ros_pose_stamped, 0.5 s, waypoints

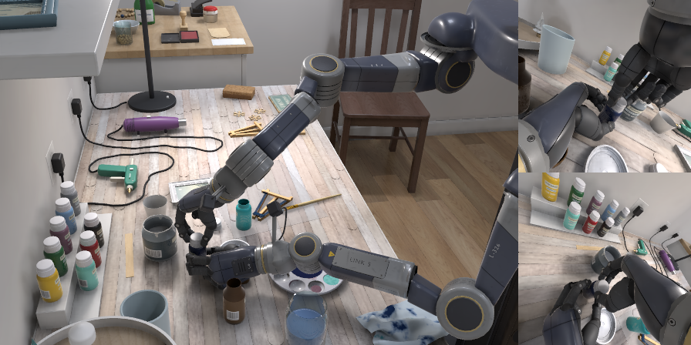R 673 -12 79, 1 0 -100, 80 -60 0, 22, tips 19 29 123, 25 65 125, 7 66 124, -10 40 61, -21 40 56. L 670 -5 34, 56 -73 -40, -81 -57 -9, 28, tips 16 -25 124, 23 -70 125, 6 -67 124, -10 -40 60, -21 -40 54. Camera 693 847 768, -14 -84 -53, -99 16 2
right_pose: {position: {x: 0.6734, y: -0.0116, z: 0.0792}, orientation: {x: 0.894, y: 0.448, z: 0.003, w: 0.000}}
right_gripper: {position: 0.0217}
right_thumb: {thumb_x: 0.0187, thumb_y: 0.0292, thumb_z: 0.1234}
right_index: {index_x: 0.0249, index_y: 0.0653, index_z: 0.1247}
right_middle: {middle_x: 0.0069, middle_y: 0.0665, middle_z: 0.1241}
right_ring: {ring_x: -0.0095, ring_y: 0.0402, ring_z: 0.0613}
right_little: {little_x: -0.0208, little_y: 0.0399, little_z: 0.0557}
left_pose: {position: {x: 0.6697, y: -0.0052, z: 0.0339}, orientation: {x: 0.732, y: -0.407, z: 0.501, w: 0.218}}
left_gripper: {position: 0.0280}
left_thumb: {thumb_x: 0.0157, thumb_y: -0.0253, thumb_z: 0.1242}
left_index: {index_x: 0.0225, index_y: -0.0698, index_z: 0.1249}
left_middle: {middle_x: 0.0058, middle_y: -0.0668, middle_z: 0.1244}
left_ring: {ring_x: -0.0098, ring_y: -0.0398, ring_z: 0.0602}
left_little: {little_x: -0.0211, little_y: -0.0398, little_z: 0.0541}

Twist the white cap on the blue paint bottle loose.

right_pose: {position: {x: 0.6732, y: -0.0125, z: 0.0790}, orientation: {x: 0.612, y: 0.791, z: 0.002, w: 0.000}}
right_gripper: {position: 0.0070}
right_thumb: {thumb_x: 0.0115, thumb_y: 0.0464, thumb_z: 0.1174}
right_index: {index_x: 0.0223, index_y: 0.0567, index_z: 0.1221}
right_middle: {middle_x: 0.0057, middle_y: 0.0582, middle_z: 0.1220}
right_ring: {ring_x: -0.0099, ring_y: 0.0406, ring_z: 0.0571}
right_little: {little_x: -0.0209, little_y: 0.0402, little_z: 0.0524}
left_pose: {position: {x: 0.6691, y: -0.0058, z: 0.0346}, orientation: {x: 0.733, y: -0.408, z: 0.497, w: 0.221}}
left_gripper: {position: 0.0143}
left_thumb: {thumb_x: 0.0143, thumb_y: -0.0338, thumb_z: 0.1222}
left_index: {index_x: 0.0231, index_y: -0.0644, index_z: 0.1240}
left_middle: {middle_x: 0.0059, middle_y: -0.0643, middle_z: 0.1239}
left_ring: {ring_x: -0.0098, ring_y: -0.0409, ring_z: 0.0565}
left_little: {little_x: -0.0213, little_y: -0.0409, little_z: 0.0515}
